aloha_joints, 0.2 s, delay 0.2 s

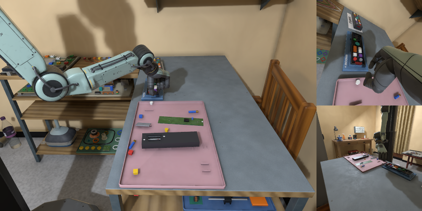R joints -19 16 84 18 -67 -27, 617 263 853, -1 3 -100, 72 70 1, 5, tips 22 39 129, 24 74 131, 8 53 89, -13 48 79. Torso joints 725. Camera 433 -659 1359, 17 84 -52, 98 -22 -3
[-0.327, 0.281, 1.463, 0.312, -1.164, -0.477, 0.05, 0.022, 0.039, 0.129, 0.024, 0.074, 0.131, 0.008, 0.053, 0.089, -0.013, 0.048, 0.079, 0.725]

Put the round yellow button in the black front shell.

[-0.148, 0.144, 1.647, 0.238, -1.182, -0.362, 0.05, 0.023, 0.039, 0.129, 0.024, 0.074, 0.131, 0.008, 0.052, 0.089, -0.013, 0.048, 0.079, 0.725]
